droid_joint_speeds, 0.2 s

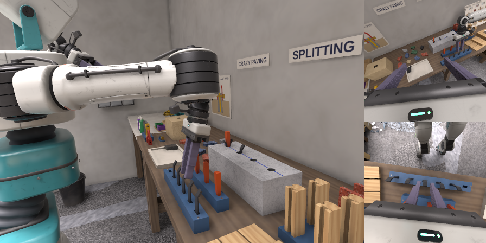R joints 93 40 -101 93 -74 86 -113, 430 -183 106, -25 8 -96, 28 96 0, 32. L joints 29 79 33 138 -70 88 22, 348 256 433, 69 -42 -59, -55 -83 -5, 128. Torso joints 371. Base. Camera 71 -738 399, 53 83 -19, 83 -55 -7

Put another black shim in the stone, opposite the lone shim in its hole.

[-0.03, -0.01, -0.02, -0.01, -0.03, -0.03, -0.02, 0.75, 0.00, 0.01, 0.00, 0.00, 0.00, -0.01, 0.00, 0.00, 0.000, 0.000, 0.000, 0.00]
